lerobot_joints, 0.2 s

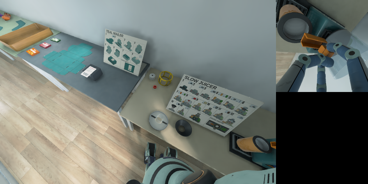R joints 52 13 115 -33 32 81, 215 -453 979, -13 -49 -86, -22 -83 51, 23, tips 0 17 125, 19 9 149, -19 9 149. Torso joints 228. Base. Camera 42 226 1462, 52 12 -85, 23 -97 0
{"j1.pos": 52.0, "j2.pos": 13.4, "j3.pos": 114.8, "j4.pos": -33.1, "j5.pos": 31.7, "j6.pos": 81.0, "grip.pos": 16, "thumb_x.pos": 0.0, "thumb_y.pos": 16.9, "thumb_z.pos": 125.4, "index_x.pos": 18.9, "index_y.pos": 8.9, "index_z.pos": 148.7, "middle_x.pos": -19.2, "middle_y.pos": 9.0, "middle_z.pos": 148.6, "t1.pos": 228.2, "forward.pos": 0.0, "left.pos": 0.0, "turn_left.pos": 0.0}

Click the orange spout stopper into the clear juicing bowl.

{"j1.pos": 51.9, "j2.pos": 14.2, "j3.pos": 115.6, "j4.pos": -36.9, "j5.pos": 30.3, "j6.pos": 84.8, "grip.pos": 6, "thumb_x.pos": 0.0, "thumb_y.pos": 16.8, "thumb_z.pos": 124.9, "index_x.pos": 11.6, "index_y.pos": 7.6, "index_z.pos": 146.5, "middle_x.pos": -12.6, "middle_y.pos": 8.1, "middle_z.pos": 146.2, "t1.pos": 228.2, "forward.pos": -0.1, "left.pos": -0.1, "turn_left.pos": 0.0}
